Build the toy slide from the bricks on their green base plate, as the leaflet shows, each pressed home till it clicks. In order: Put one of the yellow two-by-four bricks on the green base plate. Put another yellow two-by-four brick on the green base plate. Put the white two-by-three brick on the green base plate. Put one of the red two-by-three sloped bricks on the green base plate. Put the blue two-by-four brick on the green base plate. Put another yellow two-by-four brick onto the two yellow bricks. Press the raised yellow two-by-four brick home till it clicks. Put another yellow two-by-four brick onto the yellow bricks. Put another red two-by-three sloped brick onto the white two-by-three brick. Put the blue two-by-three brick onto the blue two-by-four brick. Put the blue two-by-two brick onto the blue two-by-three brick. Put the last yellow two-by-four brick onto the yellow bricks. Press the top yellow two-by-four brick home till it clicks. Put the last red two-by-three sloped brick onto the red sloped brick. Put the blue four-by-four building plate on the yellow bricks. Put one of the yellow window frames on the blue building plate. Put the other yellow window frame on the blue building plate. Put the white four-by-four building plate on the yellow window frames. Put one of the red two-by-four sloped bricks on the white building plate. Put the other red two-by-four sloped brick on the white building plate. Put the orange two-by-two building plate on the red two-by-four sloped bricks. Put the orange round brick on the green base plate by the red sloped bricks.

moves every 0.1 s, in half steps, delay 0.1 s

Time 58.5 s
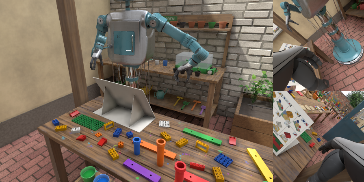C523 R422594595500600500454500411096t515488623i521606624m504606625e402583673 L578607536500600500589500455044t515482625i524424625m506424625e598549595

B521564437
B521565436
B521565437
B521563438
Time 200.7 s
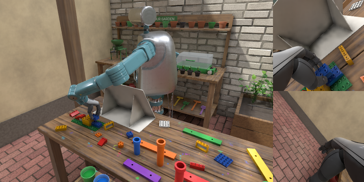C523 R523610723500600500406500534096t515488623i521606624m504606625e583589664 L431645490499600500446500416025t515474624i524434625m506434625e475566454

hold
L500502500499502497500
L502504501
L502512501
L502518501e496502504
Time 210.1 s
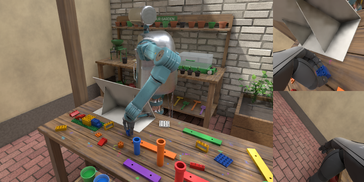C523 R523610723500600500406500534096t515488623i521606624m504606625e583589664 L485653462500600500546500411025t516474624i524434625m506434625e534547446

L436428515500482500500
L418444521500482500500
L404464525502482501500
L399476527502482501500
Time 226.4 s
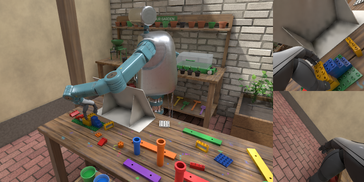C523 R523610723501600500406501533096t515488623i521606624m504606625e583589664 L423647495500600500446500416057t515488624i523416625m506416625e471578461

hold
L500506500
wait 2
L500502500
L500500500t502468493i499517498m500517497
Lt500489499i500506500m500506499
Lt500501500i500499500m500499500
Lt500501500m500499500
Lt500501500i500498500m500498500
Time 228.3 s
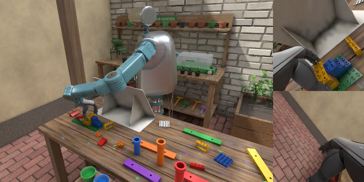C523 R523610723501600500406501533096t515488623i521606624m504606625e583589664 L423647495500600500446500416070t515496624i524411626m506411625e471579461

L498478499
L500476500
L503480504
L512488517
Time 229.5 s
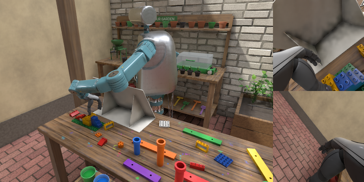C523 R523610723501600500406501533096t515488623i521606624m504606625e583588664 L428643504499600499446499416071t514497624i524411626m506411625e474576458

L501526498t502498500
L502532496
L502538496t503497501
L503540495
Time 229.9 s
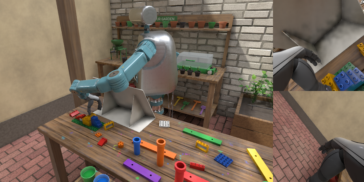C523 R524610724501600500406500533096t515488623i521606624m504606625e583588664 L428644504497600498447497415071t514497624i524411626m506411625e474577459

hold
Lt502496501
hold
Lt503495502
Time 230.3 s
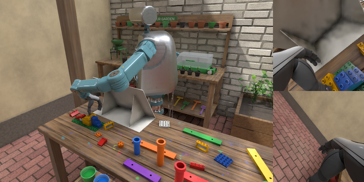C523 R524610724501600500406500533096t515488623i521606624m504606625e583589664 L428644504495600496447494415071t514497624i524411626m506411625e474576458

L501534494
L501530494
L501526494t503495501
L503522495
L503518495
L502514496
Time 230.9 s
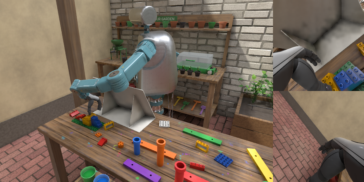C523 R523610724501600500406501533096t515488623i521606624m504606625e583589664 L428644504496600496447495415069t515495625i524411626m506411625e474576458

L504510497506500492500
L504506497t504496501
L504500497t504498501i500498500m500498500
L503492499t505499500
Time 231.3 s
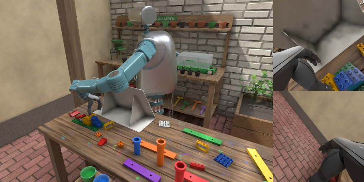C523 R523610723501600500406501533096t515488623i521606624m504606625e583589664 L428643504498600498447497415069t514495625i524411626m506411625e474577458

L496486496502500496500t503502500
L486490484497500492500t500503499
L480496477496500491500t497503499
L480500474494500490500
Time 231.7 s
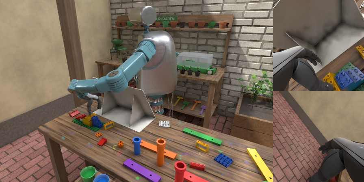C523 R523609723501600500406501533096t515488623i521606624m504606625e583588664 L427642502502600498447500415070t518495625i524410626m506409625e473576459

L480502474494500490500t498502500
L480502474492502489500t499501500
L483500480
L491500491497500496500
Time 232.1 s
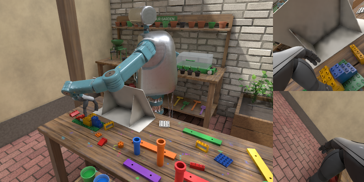C523 R523609723501600500406501533096t515488623i521606624m504606625e583588664 L423642497509599494446500416073t516497625i524410626m506409625e467577463

L497504496
L500510500
L500516500
L500518500
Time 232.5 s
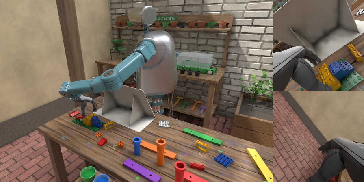C523 R523609723501600500406501533096t515488623i521606624m504606625e583588664 L422642495511599493446500416073t515497624i524410626m506409625e466578465

L500518500
L500518500
L500514500
hold
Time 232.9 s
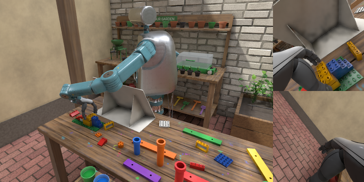C523 R523609723501600500406501533096t515488623i521606624m504606625e583588664 L422646495511599493446500416073t515497624i524410626m506409625e466579466

L500502500
Lt500498500i500502500m500503500
Lt500495500i500504500m500505500
Li500504500m500505500
Lt500496500i500504500m500505500
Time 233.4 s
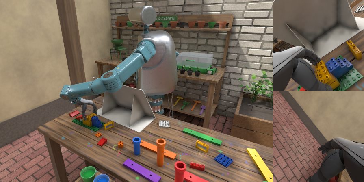C523 R523609723501600500406501533096t515488623i521606624m504606625e583588664 L422647495511599493446500416069t516495624i524411626m506412625e466580466

Lt500496500i500504500m500505500
Lt500496500i500504500m500501500
Lt500501500i500505500
Lt500493500i500503500m500504499
Lt501477497i499510499m500512497
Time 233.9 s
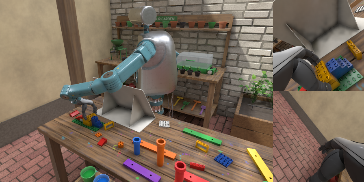C523 R523610723501600500406501533096t515488623i521606624m504606625e583589664 L422647495511599493446500416062t516493624i524417626m506415626e466580466

Lt502461492i499517498m500518496
L500498500t503459490i499519497m500520495
L500492500t503458489i498522497m499522495
L500482500
L500478500
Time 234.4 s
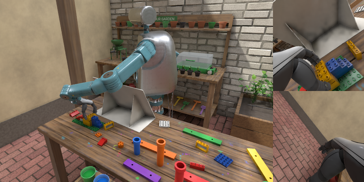C523 R523610723501600500406501533096t515488623i521606624m504606625e583589664 L422646495511599493446500416057t515489624i524417625m507417625e466579466

L500478500
L500480500
L500482500
L500486500
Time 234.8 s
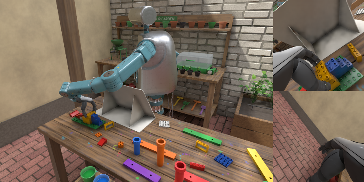C523 R523609723501600500406501533096t515488623i521606624m504606625e583589664 L422642495511599493446500416057t516489625i523417626m506417625e466578465

hold
L499496502
hold
hold
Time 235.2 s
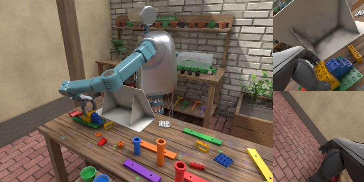C523 R523610723501600500406501533096t515488623i521606624m504606625e583589664 L422640495511599493446500416057t516489625i523417626m506417625e466577464

hold
L500506500499500502500
L498512499501502503500
L497516501
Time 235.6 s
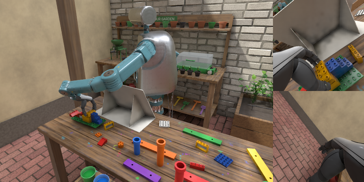C523 R523610723501600500406501533096t515488623i521606624m504606625e583589664 L422641495510599493446499416057t516489625i523417626m506417625e466577464

L497516501501502503500
L499516502501500503500
L500516500
L500512500502500501500
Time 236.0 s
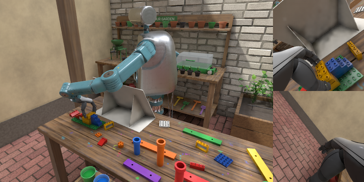C523 R523610723501600500406501533096t515488623i521606624m504606625e583589664 L421644496509599493445499416057t516489625i523417626m506417625e466579465

L500508500
L500506500
L500506500
L500506500501500503500
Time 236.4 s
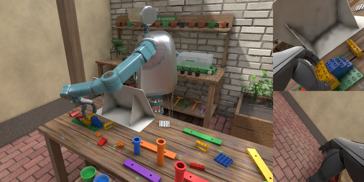C523 R523610723501600500406501533096t515488623i521606624m504606625e583589664 L421647496508599494445500416057t516489625i523417626m506417625e466580466

L500506500502500505500
L501508498504500506500
L502512496505500507500
L504514496506500510500e514496485
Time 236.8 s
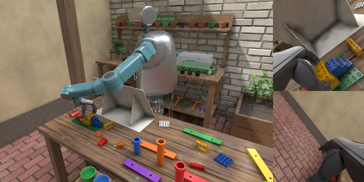C523 R523610723501600500406501533096t515488623i521606624m504606625e583588664 L421647496506600496445500416057t516489625i523417625m506417625e467580465

L504516496506500510500
L505520494506500510500
L505520494506500510500
L505522494504500506500
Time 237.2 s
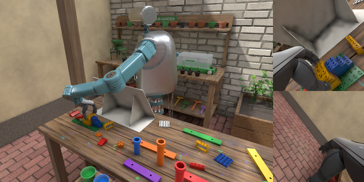C523 R523610724501600500406501533096t515488623i521606624m504606625e583588664 L422647496499600501445500416057t516489624i523417625m506417625e470579462

L503522495502500505500
hold
hold
R498498499501502503500 L500524496502500501500
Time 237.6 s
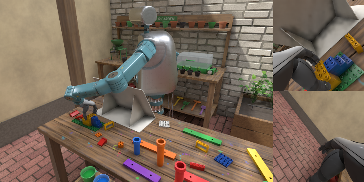C523 R523610724501600500406501533096t515488623i521606624m504606625e583589664 L422647495494600503445499416057t516489624i523417625m506417625e472578460

L501526494501500503500
L502526496500500500500
L503526499497500496500
L501524498496500496500
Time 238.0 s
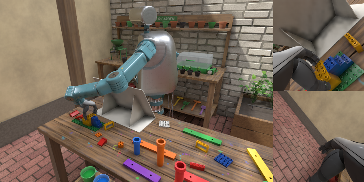C523 R524610724499600500406499534096t515488623i521606624m504606625e583589664 L422648495493600504445500416057t515489624i523417625m506417625e473578460

L501524498496500496500
L502520496
L502516496500500500500
L502512496
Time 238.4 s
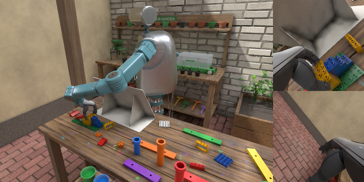C523 R523610724499600500406499534096t515488623i521606624m504606625e583589664 L422648495495600503445500416057t515489624i523417625m506417625e472579461

L502508496
L502506496
R498500499 L502502496t502468494i499516498m500517497
Lt500489499i500506500m500506499
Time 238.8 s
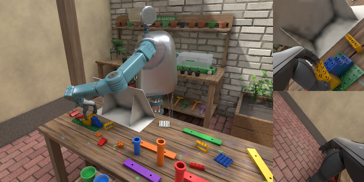C523 R523610724499600500406499534096t515488623i521606624m504606625e583589664 L422647495495600503445500416057t515489624i523417625m506417625e472578460

Lt500501500i500499500m500499500
Lt500501500i500499500m500499500
Lt500501500i500498500m500498500
L500502500t500501500i500498500m500498500
Lt500505500i500494500m500495500
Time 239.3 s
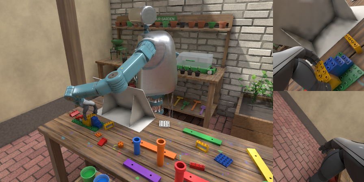C523 R523610723499600501406499534096t515488623i521606624m504606625e583589664 L422648495495600503445500416063t515492624i523415626m506415625e473578460

Lt500507500i500492500m500493500
Lt500504500i500495500m500495500
Lt500501500i501500500m501500500
L500496500t500499500i501503500
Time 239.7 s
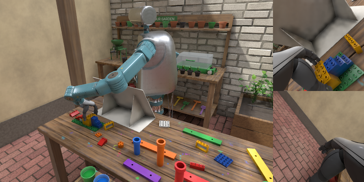C523 R523610723499600501406499534096t515488623i521606624m504606625e583589664 L422648495495600503445500416075t515498624i523408626m506408625e473578460

L500474500500498500500
L504450497500492500500t500499500i500501500
L520446492500480500500
L537454485500470500500t500497500i500502500m500503500
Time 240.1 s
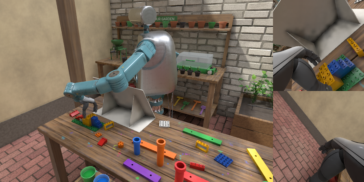C523 R523610723499600500406499534096t515488623i521606624m504606625e583589664 L423641495495600502449499414072t515497624i524410626m507410626e474576458

L554472478499464497500t500492500i500507500m500508500
L561488473501462498500t500488500i500511500m500512500
L565498470501462498500t500489500i500511500m500507500
L563500469501464498500t500491500i499504500m500505499
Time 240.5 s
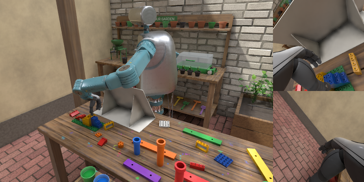C523 R523610723499600500406499534096t515488623i521606624m504606625e583589664 L434636490495600501473499404054t515488624i524419626m507420626e488567448

L564500467501464498500t500501500i500502500m500502500
L562500466501462498500t500501500i500501500m500501500
L561500464501462498500t501487498i500509499m500507499
L559500463501464498500t500498500i500501500m500501500e555436497
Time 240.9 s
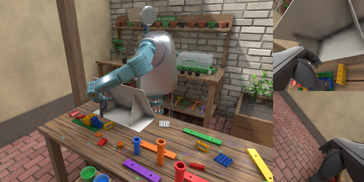C523 R523610723499600501406499534096t515488623i521606624m504606625e583589664 L447636483496600500500500400047t515484624i524423626m507422625e502552443

L557500459501464498500i500499500e548442502
L554500456501464498500e549448505
L550502449499464497500e544454507
L543500446501462498500e541466507
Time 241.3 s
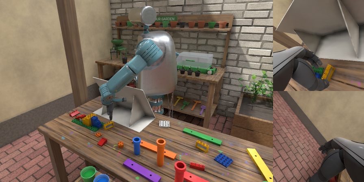C523 R523610723499600500406499534096t515488623i521606624m504606625e583589664 L459636474497600499526500403044t515482624i524424625m507424625e512539444

L527500438501462498500e542484506
L509500433500464500500e541504503
L487502437500464500500e530518499
L468502443501464498500e511524496
